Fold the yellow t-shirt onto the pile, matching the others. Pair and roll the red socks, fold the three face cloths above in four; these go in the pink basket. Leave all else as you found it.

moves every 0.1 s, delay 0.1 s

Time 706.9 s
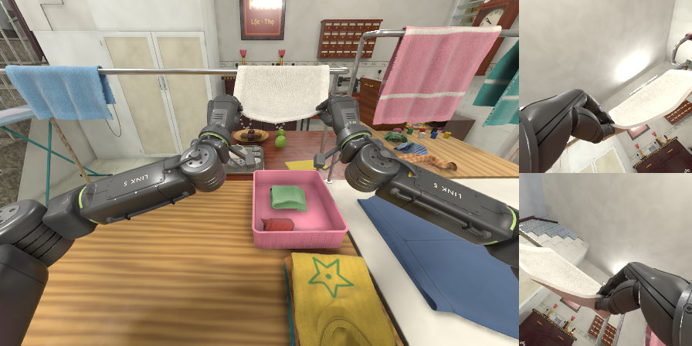C532 R538528370482523596497403523000t512530606i519542606m501543606r489538602l477540592e609561285 L486528370519523595496597477000t513466604i517460605m503460606r489462602l477460592e407558298 E500532

R486497469477499495500 L487497469478500505500
R484498470477499495500 L485498471478500505500
R483497472478499495500 L484498472478500505500
R482497474478500496500e490471506 L483497474478500504500
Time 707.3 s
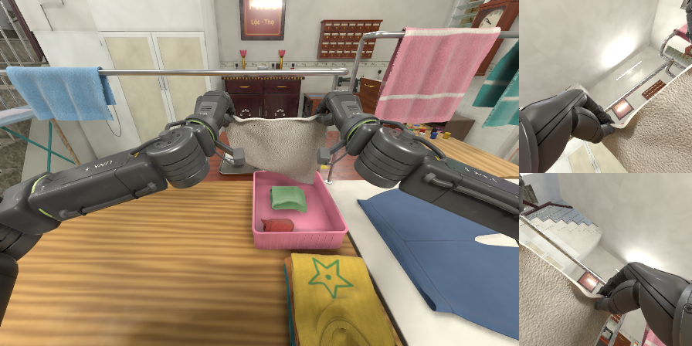C532 R534528360483546587492411545000t513530606i519542606m501542606r489538602l477540592e610553284 L483528360517545588492589456000t513466604i517459605m503460606r489462602l477460592e402550294 E500532

R484498478481500496500e489474506 L485497478481501504500e489479486
R486498482485500497500 L488497482485501503500t504471484
R491499489490500498500 L492498488490500502500
R495499493
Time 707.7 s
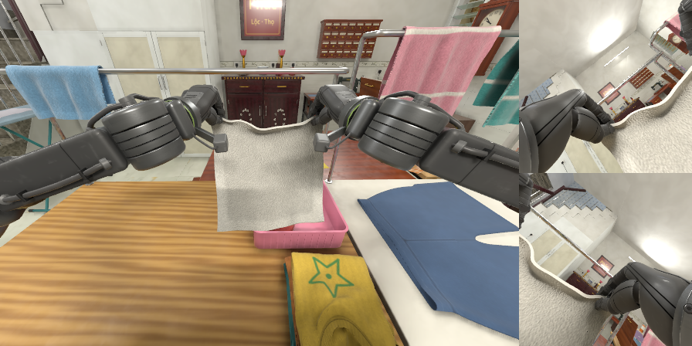C532 R529527353485563576488423562000t513530606i519542606m501542606r489538602l477540592e607544285 L478528353515563576488578438000t513465604i518459605m503460606r489462602l477460592e398543290 E500532

hold
L500499499499500500500
hold
hold
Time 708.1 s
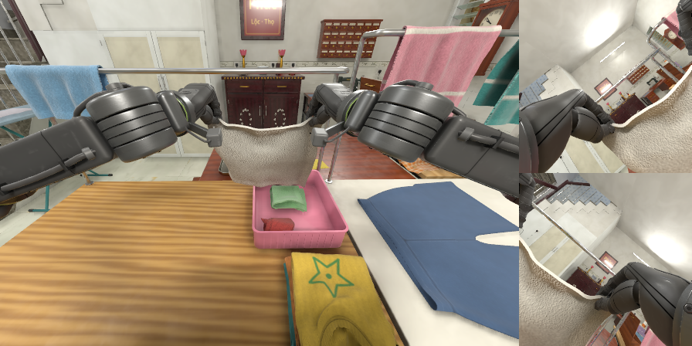C532 R528527352486567573488426566000t513530606i519542606m501542606r489538602l477540592e606542286 L477527352514567573487575435000t513465604i518459605m503460606r489462602l477460592e397542289 E500532

hold
hold
hold
hold
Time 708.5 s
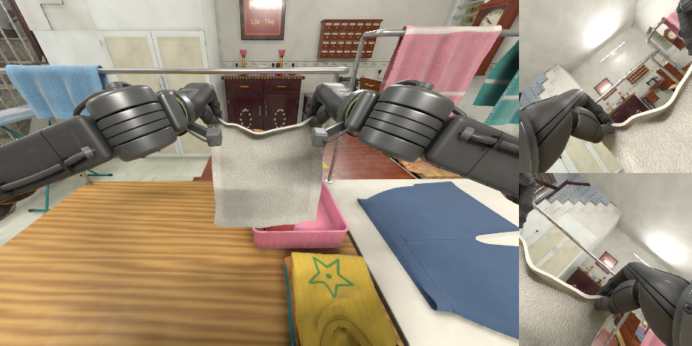C532 R528527352486567573488426566000t513530606i519542606m501542606r489538602l477540592e606542286 L477527352515567573487574434000t513465604i518459605m503460606r489462602l477460592e397542289 E500532

hold
hold
hold
hold
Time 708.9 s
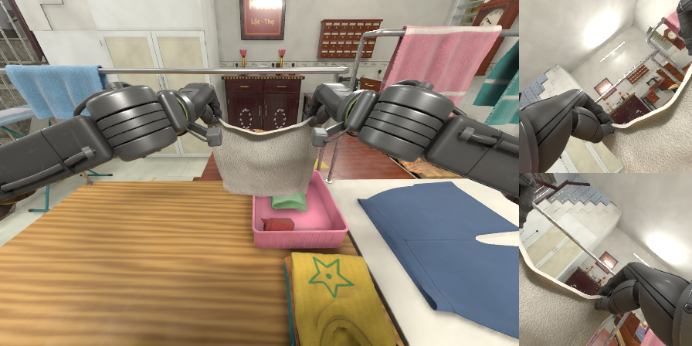C532 R528527352486567573488426566000t513530606i519542606m501542606r489538602l477540592e606542286 L477527352515567573487574434000t513465604i518459605m503460606r489462602l477460592e397542289 E500532

hold
hold
hold
hold
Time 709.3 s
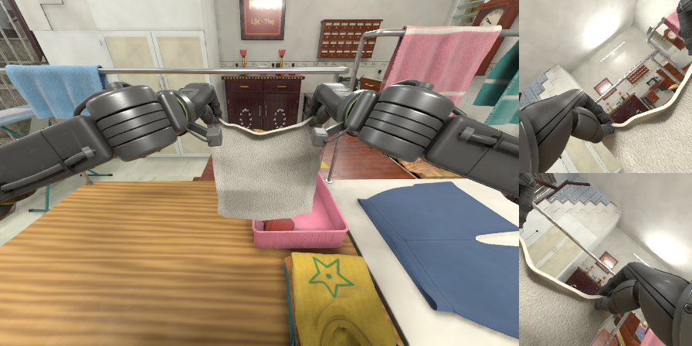C532 R528527352486567573488426566000t513530606i519542606m501542606r489538602l477540592e606542286 L477527352515567573487574434000t513465604i518459605m503460606r489462602l477460592e397542289 E500532

hold
hold
hold
hold
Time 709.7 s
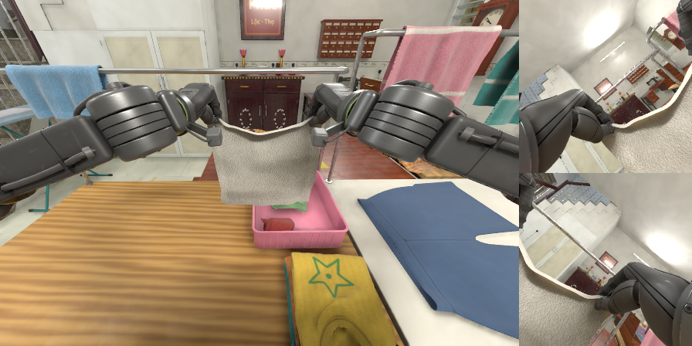C532 R528527352486567573488426566000t513530606i519542606m501542606r489538602l477540592e606542286 L477527352515567573487574434000t513465604i518459605m503460606r489462602l477460592e397542289 E500532

hold
hold
hold
hold
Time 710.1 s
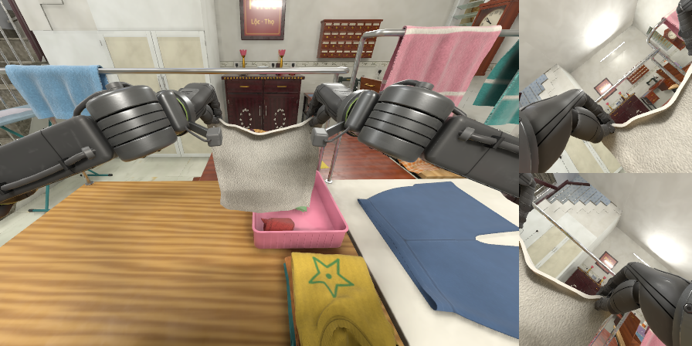C532 R528527352486567573488426566000t513530606i519542606m501542606r489538602l477540592e606542286 L477527352515567573487574434000t513465604i518459605m503460606r489462602l477460592e397542289 E500532

hold
hold
hold
hold
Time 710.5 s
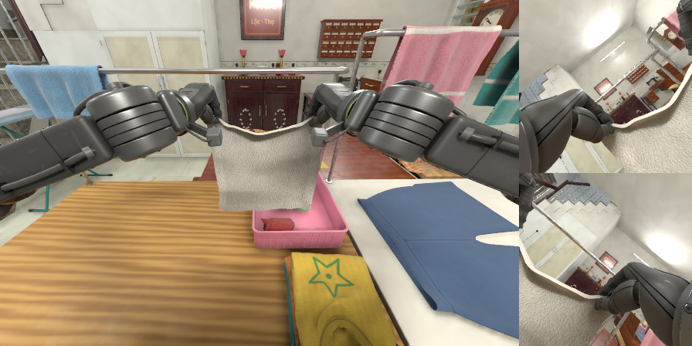C532 R528527352486567573488426566000t513530606i519542606m501542606r489538602l477540592e606542286 L477527352515567573487574434000t513465604i518459605m503460606r489462602l477460592e397542289 E500532

hold
hold
hold
hold
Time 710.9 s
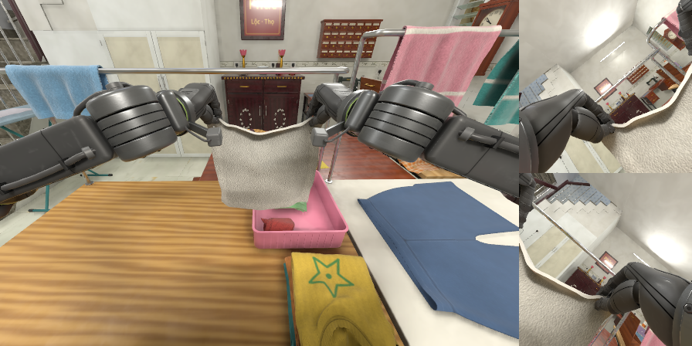C532 R528527352486567573488426566000t513530606i519542606m501542606r489538602l477540592e606542286 L477527352515567573487574434000t513465604i518459605m503460606r489462602l477460592e397542289 E500532

hold
hold
hold
hold
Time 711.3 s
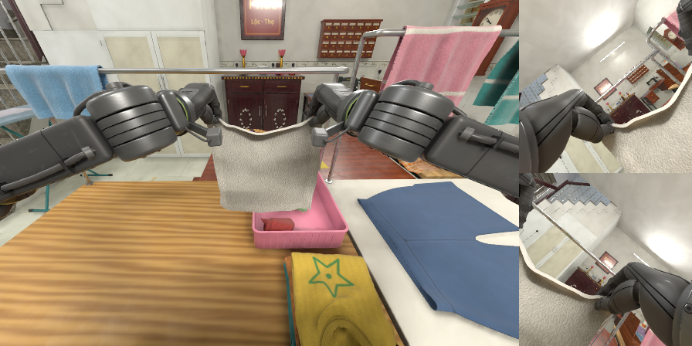C532 R528527352486567573488426566000t513530606i519542606m501542606r489538602l477540592e606542286 L477527352515567573487574434000t513465604i518459605m503460606r489462602l477460592e397542289 E500532

hold
hold
hold
hold
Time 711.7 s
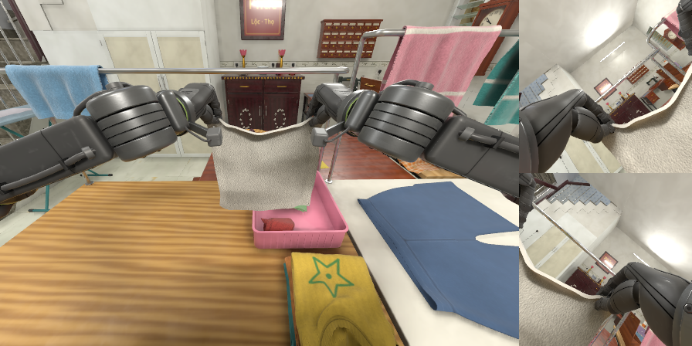C532 R528527352486567573488426566000t513530606i519542606m501542606r489538602l477540592e606542286 L477527352515567573487574434000t513465604i518459605m503460606r489462602l477460592e397542289 E500532

hold
hold
hold
hold
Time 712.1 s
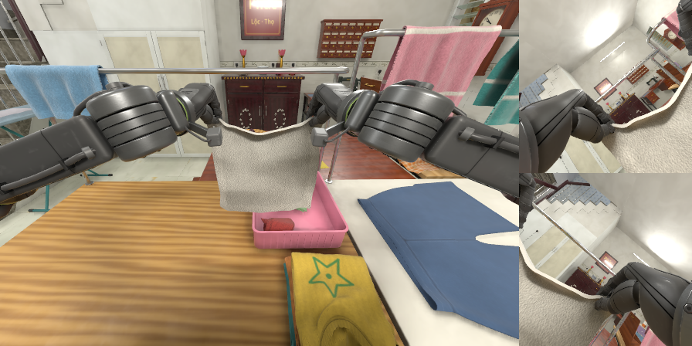C532 R528527352486567573488426566000t513530606i519542606m501542606r489538602l477540592e606542286 L477527352515567573487574434000t513465604i518459605m503460606r489462602l477460592e397542289 E500532

hold
hold
hold
B500501500
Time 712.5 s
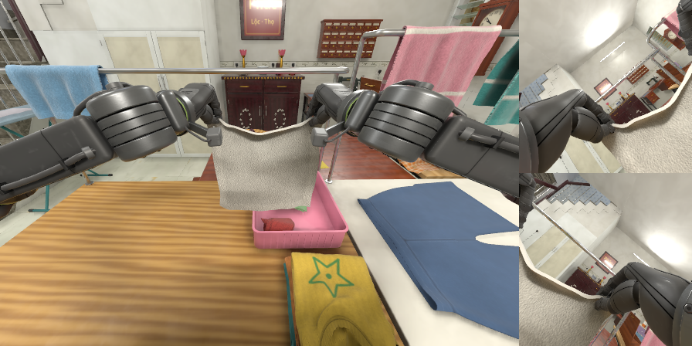C532 R528527352486567573488426566000t513530606i519542606m501542606r489538602l477540592e606542286 L477527352515567573487574434000t513465604i518459605m503460606r489462602l477460592e397542289 E500532

B500507500
B499518500
R497499499 B499532500
L493500498 B498544500
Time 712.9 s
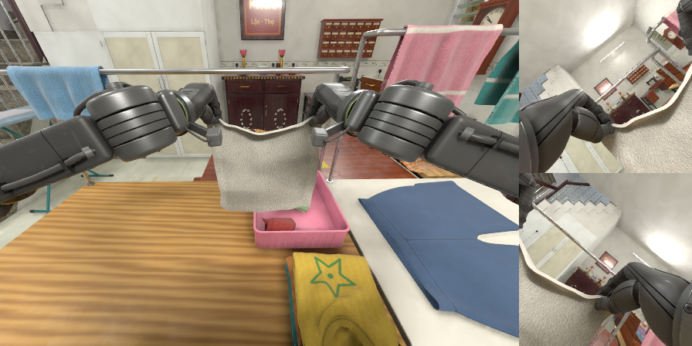C532 R527527352485567573488426566000t513530606i519542606m501542606r489538602l477540592e604542286 L477527352514567573487574434000t513465604i518459605m503460606r489462602l477460592e396542289 E500532

R494498499500500499500 B498554500
R497499499 B497561500
B497565500
B497566500
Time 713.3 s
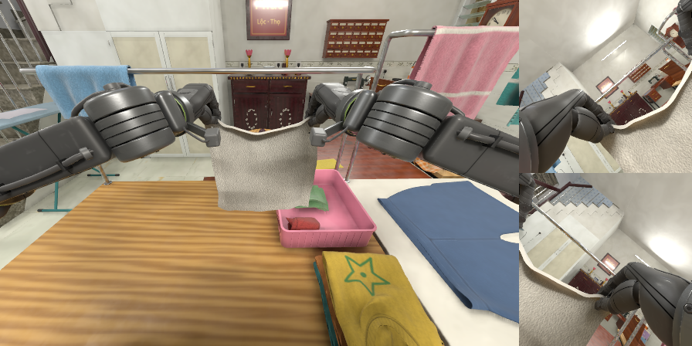C532 R527527352486567573488426566000t513530606i519542606m501542606r489538602l477540592e605542286 L476528352515567573487574434000t513465604i518459605m503460606r489462602l477460592e397542289 E500532

B498564500
B498559500
B498551501
B498541501
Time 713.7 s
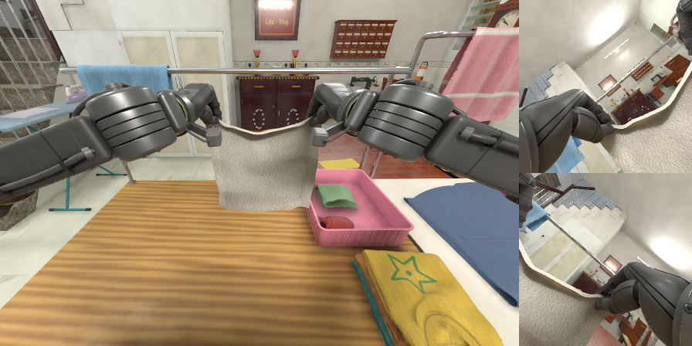C532 R528527352486567573487426566000t513530606i519542606m501542606r489538602l477540592e607542286 L477528352515567573487574434000t513465604i518459605m503460606r489462602l477460592e398542289 E500532

B499529500
B499515499
hold
hold
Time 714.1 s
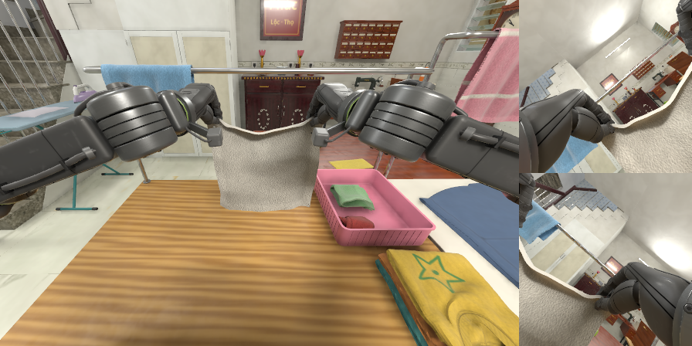C532 R528527352486567573487426566000t513530606i519542606m501542606r489538602l477540592e608542286 L477528352515567573488575434000t513465604i518459605m503460606r489462602l477460592e399542289 E500532

hold
hold
hold
hold
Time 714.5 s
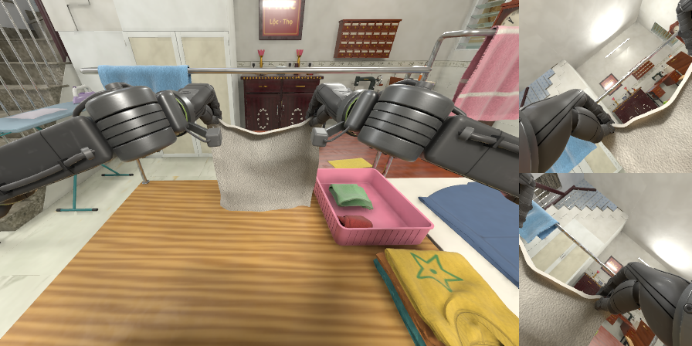C532 R528527352486567573488426566000t513530606i519542606m501542606r489538602l477540592e606542286 L477527352515567573487574434000t513465604i518459605m503460606r489462602l477460592e397542289 E500532

hold
hold
hold
hold
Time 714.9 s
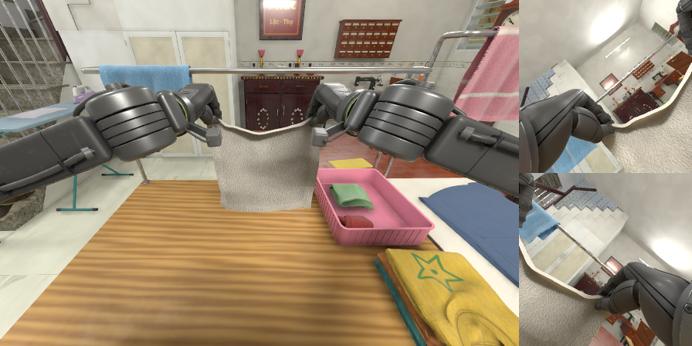C532 R528527352486567573488426566000t513530606i519542606m501542606r489538602l477540592e606542286 L477528352515567573487574434000t513465604i518459605m503460606r489462602l477460592e397542289 E500532

hold
hold
R500494499e500496501 L500494499e500496500
R500487499e500488501 L500487499e500488500
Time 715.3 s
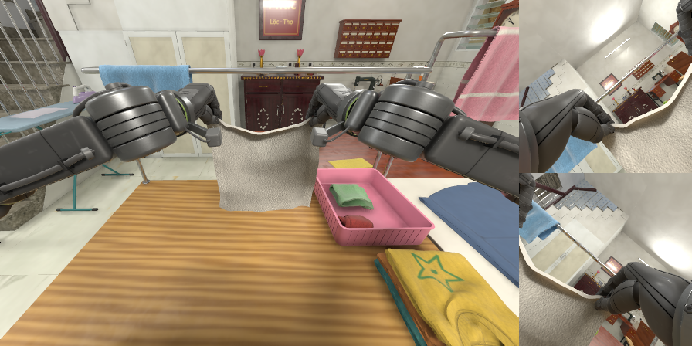C532 R528527352486567573488426566000t513530606i519542606m501542606r489538602l477540592e606542286 L477528352515567573487574434000t513465604i518459605m503460606r489462602l477460592e397542289 E500532

R500477499e499478501 L500477499e500479500
R500469498e499472501 L500469498e501472501
R500463498e498468501 L500464498e502468501
R500465498e499468501 L500465498e501469501
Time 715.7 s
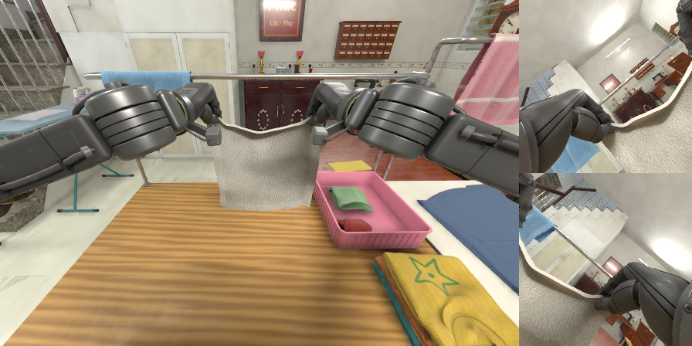C532 R528527352486567573488426566000t513530606i519542606m501542606r489538602l477540592e606542286 L477527352515567573487574434000t513465604i518459605m503460606r489462602l477460592e397542289 E500532

R500466499e499468501 L500466499e501469501
R500467499e499469501 L500467499e501469500
R500470499e500471501 L500470499e500471500
R500471499e500472500 L500471499e500471500
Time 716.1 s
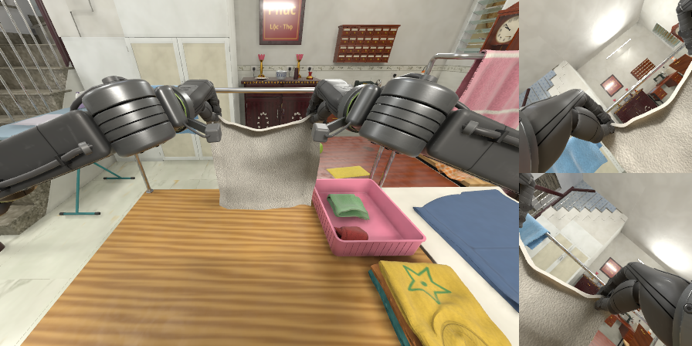C532 R528526352486567573488426566000t513530606i519542606m501542606r489538602l477540592e606541286 L477526352515567573487574434000t513465604i518459605m503460606r489462602l477460592e398541289 E500532

R500476498e500474500 L500475498e499474500
R500482498e501479500 L500482499e499480500
hold
hold
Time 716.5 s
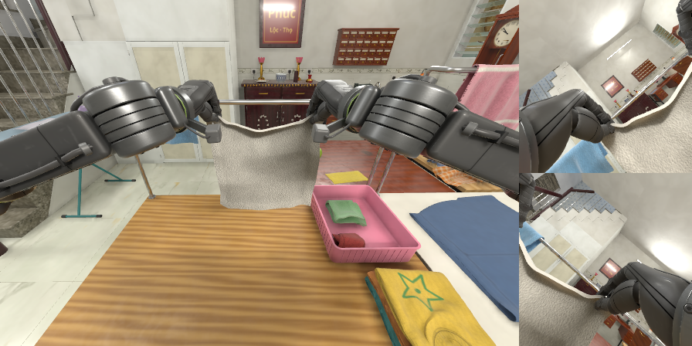C532 R528526352486567573488426566000t513530606i519542606m501542606r489538602l477540592e606541286 L477526352515567573487574434000t513465604i518459605m503460606r489462602l477460592e397541289 E500532

hold
hold
hold
hold
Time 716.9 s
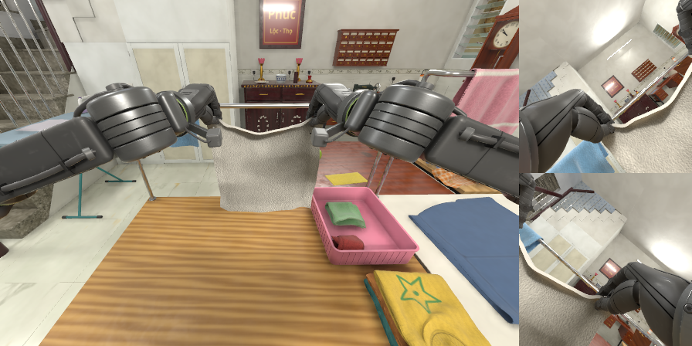C532 R528527352486567573488426566000t513530606i519542606m501542606r489538602l477540592e606542286 L477528352515567573487574434000t513465604i518459605m503460606r489462602l477460592e397542289 E500532

hold
R498504499498500500500 L498504498498500500500
R496511498496500499500 L495510497496499501500e495497495
R492520497493500498500e497498503 L491519496493499501500e491496491
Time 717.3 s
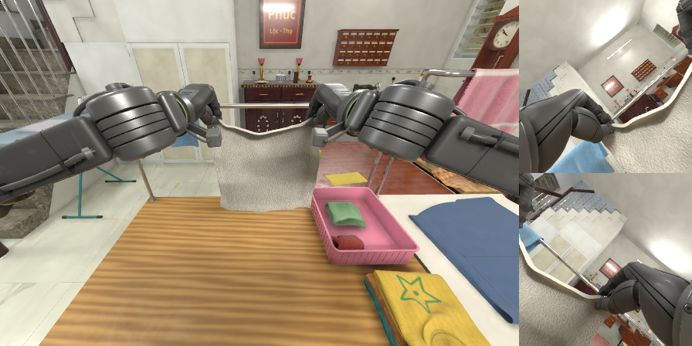C532 R527528352486568572488426566000t513530606i519542606m501542606r489538602l477540592e606542286 L477528352515567572487574434000t513465604i518459605m503460606r489462602l477460592e397542289 E500532

R489527496491500498500e496494502 L487526496491499502500e489497489
R487532495489500498500e495490502 L486531495489499502500e488498488
R487534495488500498500e494488502 L485533494488498502500e488497487
R487535495488500497500e493487502 L485534494487498502500e489499489
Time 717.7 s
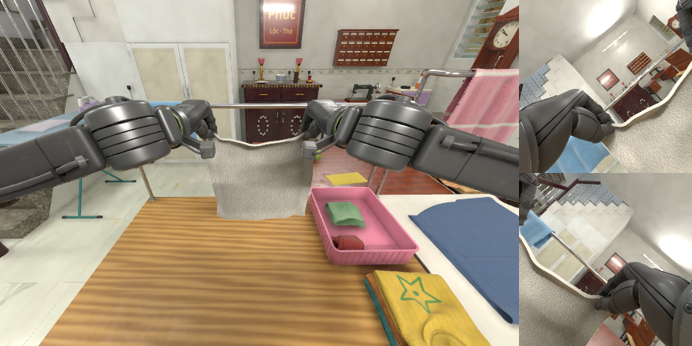C532 R524537351487574566486433573000t513530606i519542605m501542606r489538602l477540592e605541287 L473537351513574566487567427000t513465604i518459605m503460606r489462602l477460592e394541286 E500532

R487535494488500497500e492486503 L484535494487498503500e490503490
R486534494488500497500e490486504 L485534494487498503500e490507492
R485534494488500498500e489486505 L484534493488499503500e490509491
R485534493488500498500e487486505 L484534493488499502500e490510491
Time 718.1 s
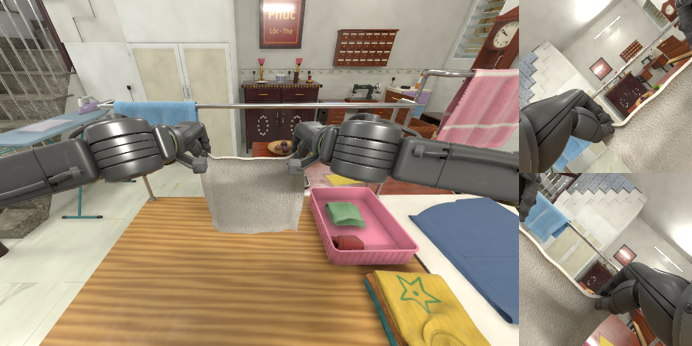C532 R520548349490582556484443581000t513530606i519542605m501542606r489538602l477540592e603537287 L468548349509583556487556418000t513465604i518459605m503460606r489462602l477460592e391542282 E500532

R485534493488500498500e486486506 L484534493489500502500e489510490
R485534492489500498500e485486506 L484534492489500502500
R485533492489500498500e483486507 L484534491489500502500
R484534491489500498500e482485507 L484534491489500502500
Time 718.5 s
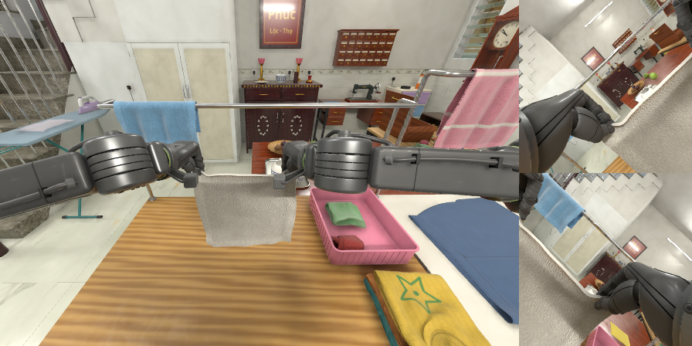C532 R516559347491589545483454587000t513530606i519542605m501542606r489538602l477540592e599532289 L463559347507589546486546412000t513465603i518459605m503460606r489462602l477460592e387545279 E500532

R483534491489500498500e480485508 L484534491489500502500
R483533491489500498500e479490510 L484533491489500502500
R484532491490500498500e479494511 L484532491489500502500
R486528491491500498500e481494509 L486528491491500501500
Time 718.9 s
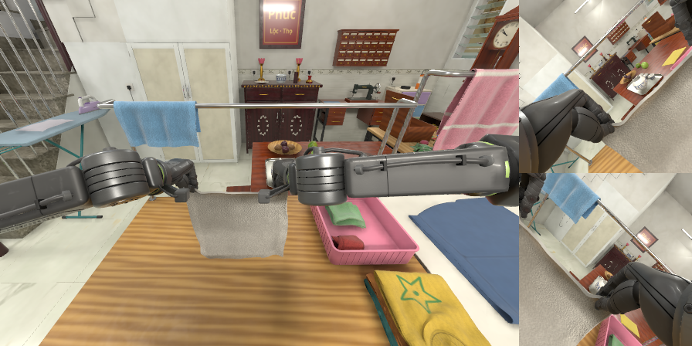C532 R510570344493594535482465592000t513530606i519542605m501542606r489538602l477540592e593528292 L458570344506594535485535408000t513465603i518459605m503460606r489462602l477460592e384548275 E500532

R488522492493500498500e483493507 L489522493493500501500
R493514494495500499500e488495504 L493514494
hold
L499502498
